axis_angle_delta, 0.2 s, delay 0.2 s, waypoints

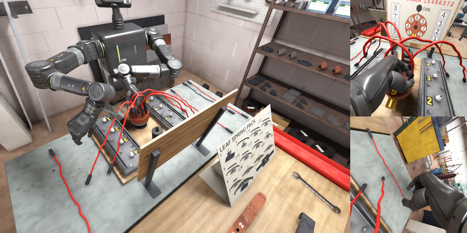R 491 -457 212, -32 -12 -94, 35 -94 0, 17, tips 15 24 124, 15 69 125, 6 43 74, -10 40 66, -21 39 60. L 391 -190 163, 37 -57 -74, -86 -51 -4, 6, tips 17 -33 123, 16 -63 125, 6 -45 63, -10 -43 56, -22 -42 51. Base. Camera 1047 -483 764, -53 50 -68, 66 75 5

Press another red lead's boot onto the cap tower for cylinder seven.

right position: 0.0 0.0 0.0; rotation: 0.65 -0.56 0.51 0.5; gripper: 1.6; thumb: 0.0 -0.1 0.0; index: 0.0 0.0 0.1; middle: 0.0 0.0 0.0; ring: 0.0 0.0 -0.1; little: 0.0 0.0 -0.1
left position: 0.0 0.0 0.0; rotation: 0.49 0.87 0.04 0.1; gripper: 1.3; thumb: 0.0 0.5 0.0; index: -0.1 -0.3 0.0; middle: 0.0 0.0 0.2; ring: 0.1 0.1 0.1; little: 0.1 0.1 0.2
base: 0.1 0.1 0.0
